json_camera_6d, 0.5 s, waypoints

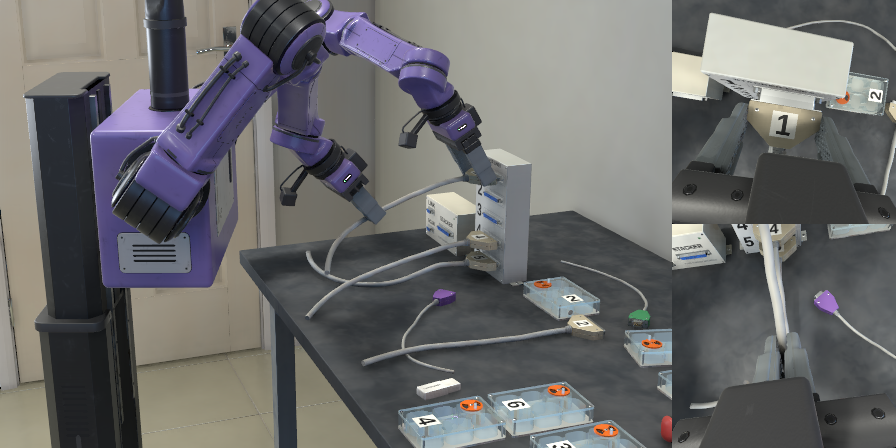R 65 -19 1809, 61 63 48, 40 28 -88, 8. L 249 -93 1864, 48 77 41, 32 29 -90, 69. Base. Camera 690, -1 -95 -31
{"right": {"position": [0.065, -0.019, 1.809], "rotation": [0.685, -0.724, 0.082, 0.396, 0.275, -0.876], "gripper": 0.008}, "left": {"position": [0.249, -0.093, 1.864], "rotation": [0.816, -0.568, 0.108, 0.318, 0.286, -0.904], "gripper": 0.069}, "base": [0.000, 0.000, 0.000]}

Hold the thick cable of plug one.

{"right": {"position": [0.071, -0.020, 1.811], "rotation": [0.682, -0.726, 0.088, 0.405, 0.275, -0.872], "gripper": 0.000}, "left": {"position": [0.259, -0.090, 1.869], "rotation": [0.809, -0.577, 0.111, 0.327, 0.285, -0.901], "gripper": 0.059}, "base": [0.000, 0.000, 0.000]}
